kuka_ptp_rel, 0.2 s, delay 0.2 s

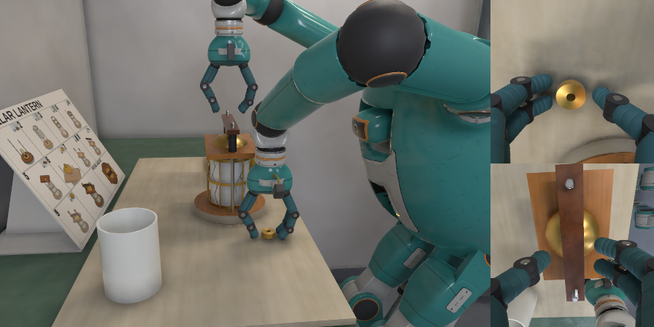R joints 137 43 -87 86 -63 90 70, 486 -6 261, 0 -1 -100, -100 -2 0, 42, tips 0 -30 146, 12 29 146, -12 29 146. L joints 118 63 -105 121 -90 63 81, 419 147 29, 0 0 -100, 100 1 0, 38, tips 0 28 146, 12 -27 147, -12 -27 146. Torso joints 408. Base. Camera 549 830 403, -11 -94 -31, -99 11 1

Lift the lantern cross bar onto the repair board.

R: PTP_REL {A1 -1.37, A2 -0.26, A3 -0.55, A4 1.30, A5 -1.23, A6 -1.74, A7 0.84}
R: GRIP(42.1)
L: PTP_REL {A1 0.00, A2 0.05, A3 -0.01, A4 0.05, A5 -0.02, A6 -0.01, A7 0.00}
L: GRIP(38.5)
